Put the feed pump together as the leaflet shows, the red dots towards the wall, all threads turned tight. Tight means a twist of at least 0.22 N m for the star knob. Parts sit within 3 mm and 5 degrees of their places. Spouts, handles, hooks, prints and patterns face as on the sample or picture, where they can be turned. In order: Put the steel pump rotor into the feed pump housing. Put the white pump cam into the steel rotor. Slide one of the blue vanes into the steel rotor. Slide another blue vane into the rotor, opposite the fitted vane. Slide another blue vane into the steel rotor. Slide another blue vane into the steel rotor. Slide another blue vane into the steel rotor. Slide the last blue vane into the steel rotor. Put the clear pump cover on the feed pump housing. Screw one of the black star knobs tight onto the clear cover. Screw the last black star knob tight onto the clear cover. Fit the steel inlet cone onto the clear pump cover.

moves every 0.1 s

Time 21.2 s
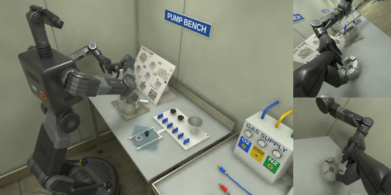C536 R438704605481597515423476559023t515520624i515574625m507544574r490540566l479539560e471668509 L421704618519597485423524560023t515480624i515427625m506457574r490460566l479461560e337679595

hold
hold
hold
R502502495500501500500t500503500i500496500 L502502496t500495500i500504500
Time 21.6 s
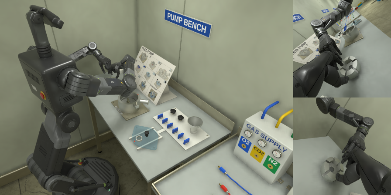C536 R438704604481597515423476559023t515520624i515574626m507544574r490540566l479539560e471668508 L421704618519597485423524559023t515480624i515427625m506457574r490460566l479461560e337679595

R504506492t500505500i500495500e500508494 L504506493t500494500i500505500
R505510490500501500500i500494500 L506510490i500505500
R505513491t500504500i500494500 L506512490500501500500t500495500i500505500
R504515493t500503500i500494500 L504515493t500496500i500505500
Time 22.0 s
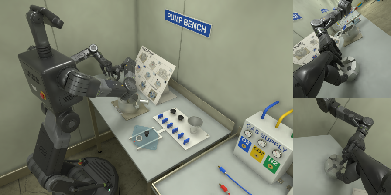C536 R440709601481597515424476560014t515526624i515567626m507544574r490540566l479539560e472671505 L423709614519597485424524560013t515473624i515433626m506457574r490460566l479461560e338681594

R502517496t500503500i500494500 L501516497t500496500i500505500
R500516498t500504500i501494500 L500516499t500496500i500506500
R499515499t500504500i501494500 L500515499t500496500i501506500
R500512499t500504500i501494500 L500513498t500496500i501506500
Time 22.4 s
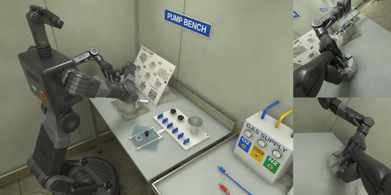C536 R440715601481597515424476560007t515530624i516559626m507544574r490540566l479539560e470673505 L423715615519597485424524560007t515470625i516439626m506457574r490460566l479461560e338683592

R500509499t499504500i500494500 L500511497t499500500i501506500
Rt499499500i500494500 L500506498500500500500t501490497i502511496r500500499l500500499
R501509497i501493500 L501502499t503472489i505528487m500500497r500500497l500500498
R502509498499501499500t501510497i502489496 Lt506457478i509540475l501500497
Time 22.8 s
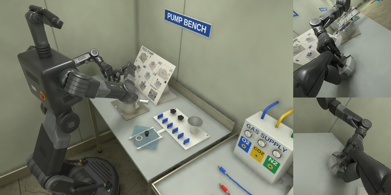C536 R440715601480597516424474560006t515529625i516556627m507544574r490540566l479539560e470674505 L423717614519597485424524560006t515470624i516440626m506456573r490460564l479461558e339684592

Rt503528490i505473486m500500497r500500498l500500498 Lt506454475i509543472m500500497r500500497
R502510497t505542479i509461473r500500497l501500497 L501500499i510543472m500500497r500500497l501499497
Rt506545475i509459470m500500497 Lt506456476i510544471m500500497
Rm500500497r500500497l501501497 Lt506457476m500500497r500500497l500500498
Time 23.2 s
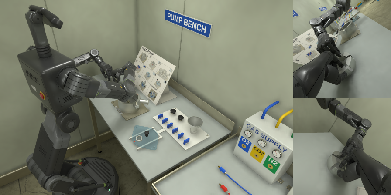C536 R440715601480597516424474560002t516532624i517555625m507544571r490540563l479539557e470674505 L423717614519597485424524560005t515468624i515439626m506456569r491460561l479460555e339684592

Rm500500497r500500497 Lm500500497r500500497l500500498
Rt506542476m500500497l500500498
Rt506542476m500500497r500500497l500500498 Lm500500497r499499497l500499498
hold
R501507498t502523491i504476488m500500499r500500499 Lm500500497l500499498
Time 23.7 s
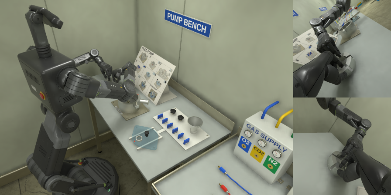C536 R440715601480597517424474560001t516533623i517555626m507544567r490540559l479540554e470674504 L423717615519597485424524560005t515468624i515439626m506456565r490459557l479459552e339684592

R501504498t499500500i499500500m500500502r500500502l500500501
R501501498t500499500i500501500m500500502r500500502 Lm500499498r500499499l500499499
R501500498t500499500i500502500
R501499498t500499499i500503500
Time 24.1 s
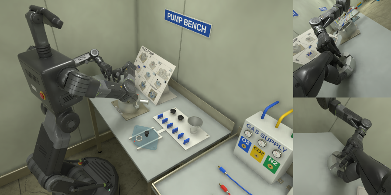C536 R440715601481597515424475560005t515531624i516557626m507544569r490540561l478540555e470674505 L423717615519597485424524560005t516467624i516439626m506455563r490458556l478458551e339684592

R500498498t500498500i500503500 Lt505458477r500498499
Rt500493500i499511500m500500502r500500502l500500502
Rt500490501i499517499m500499503r500500503
R501499498t500493501i499516499m500499504r500501503l500500503
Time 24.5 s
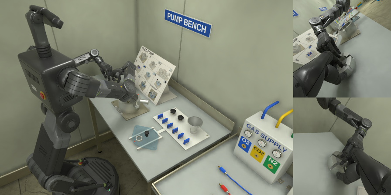C536 R440714601481597515424476561018t515523624i516570625m507543571r490539563l478540557e470673504 L423717615519597485424524560005t516467624i516439626m506455563r490457556l478458551e338684592

R501501499i499506500r500500502
R501503499i500499500m500500503r500500502
R500504499t500501500l500500501
R500504498i500498500l501499501
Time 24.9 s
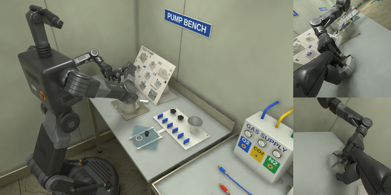C536 R440716601481597515424476561020t515522625i515572625m507543574r490540566l478540559e470674504 L423717615519597485424524560005t516467624i516439626m506455563r490457556l478458551e338684592

R500503498
R500502499
R500501499
hold
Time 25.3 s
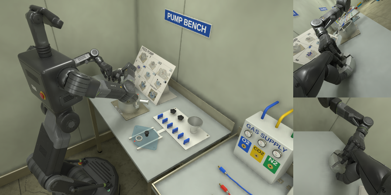C536 R440717601481597515424476561020t515522625i515571625m507543574r491540566l479539559e470674504 L423717615519597485424524560005t516467624i516439626m506455563r490457556l478458551e338684592

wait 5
R500500499t500505500i500496500
hold
Rt500505500i500496500
Rt500505500i500496500
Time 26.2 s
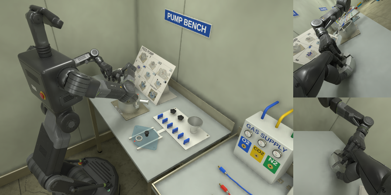C536 R440717601481597515424476561013t515527625i515568625m507543574r491540566l479539559e469674504 L423717615519597485424524560005t516467624i516439626m506455563r490457556l478458551e338684592

Rt500504500i500496500
Rt500504500i500496500
Rt499504500i500495500
Rt500502500i499500500
Rt501516495i502484495m500501499r500501499l500500499 Li510545470
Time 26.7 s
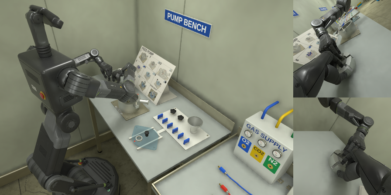C536 R440717601481597515424476561007t515532625i515564625m507543574r491540566l479539559e469674504 L423717615519597485424524560005t516467624i516439626m506455563r490457556l478458551e338684592

Rt504533485i506469485m500500497r500500497l500500498
Rt506543475i509458475l501500497
Rm500500497r500500497
Rt505542476i509458475m500500497r500500497l501501497
Rt505540477m500500497
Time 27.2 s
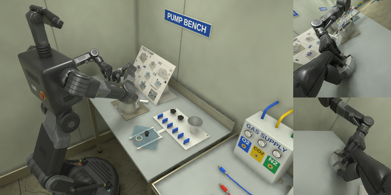C536 R440718601481597515424476561003t516535624i515563625m507543570r491540561l480539555e469674504 L423717615518597485424524560005t516467624i516439625m506455563r490457556l478458551e338684592

Rm500500497r499500497l500500498
Rm500500497r499500497l500500498
hold
R499495498m500500497r500501498l500501498 L502496497
R500489497 L502491496
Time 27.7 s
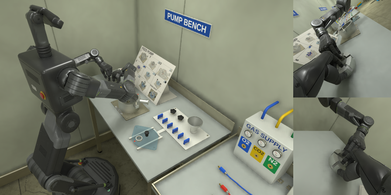C536 R440718601482597515424476561004t516535624i515563625m507544566r490540558l479540553e470674504 L423717615518597485423524560005t515467624i516439625m506455563r490457556l478458551e338684592

R502483493 L505484492500501499500
R505477487501501500500m500501498r500501499l500501499 L508477486500502499500
R508473478501502501500 L511473479500503499500
R512468471501503501500 L515471472500503499500
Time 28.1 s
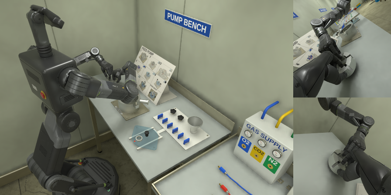C536 R442712597482597515425477562004t516535624i515563625m507544564r490541557l478541551e475674499 L425712611518597485425524561006t515468624i516439625m506455563r490457556l478458551e339683592

R514466467501504501500r500501499 L518468468500504499500
R515465465501504501500 L519465467500504499500
R515466465501504501500 L518465467500504499500
R516465464501504501500r499502499 L519465466500504499500
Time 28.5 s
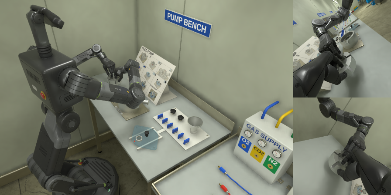C536 R449700583483597516429476566004t516535624i515563625m507545563r490542556l478541551e485672486 L433700598518597484428524565006t515468624i516439625m506455563r490457556l478458551e343683592

R516467463500504501500 L519468465499505500500
R516468462500504501500 L520469464499505500500
R517471461501504501500 L520472462500505499500
R518474460501504501500 L521475461500505499500
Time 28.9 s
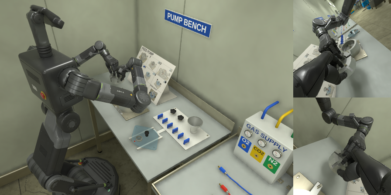C536 R456689569484597517433476570004t517535624i515563625m507545563r490543556l478541551e492669472 L440689585516597483432524570006t515468624i516439625m506455563r490457556l478458551e352681592

R518480458501505501500 L522481460500505499500
R519486456500505500500 L523487459499505499500
R519492455500505500500 L523492458499505499500
R519494456500505501500 L523496457499505500500
